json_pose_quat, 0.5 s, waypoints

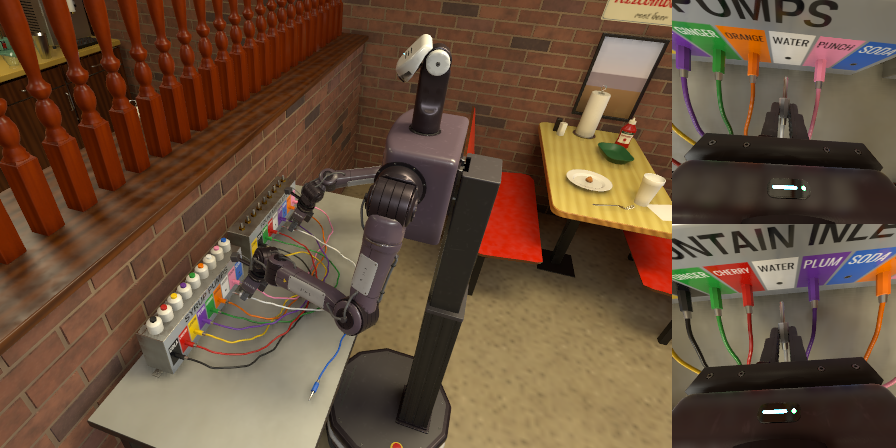R 532 -228 842, 42 1 -91, 3 -100 0, 13. L 521 171 841, 42 1 -91, 2 -100 0, 13. Base. Camera -48 1010 1878, 24 -76 -60, -94 -34 5
{"right": {"position": [0.532, -0.228, 0.842], "rotation": [0.004, -0.976, -0.015, -0.217], "gripper": 0.013}, "left": {"position": [0.521, 0.171, 0.841], "rotation": [0.003, -0.976, -0.011, -0.217], "gripper": 0.013}, "base": [0.000, 0.000, 0.000]}

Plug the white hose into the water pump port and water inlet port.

{"right": {"position": [0.545, -0.227, 0.843], "rotation": [0.003, -0.976, -0.013, -0.217], "gripper": 0.000}, "left": {"position": [0.533, 0.171, 0.844], "rotation": [0.003, -0.976, -0.013, -0.217], "gripper": 0.000}}
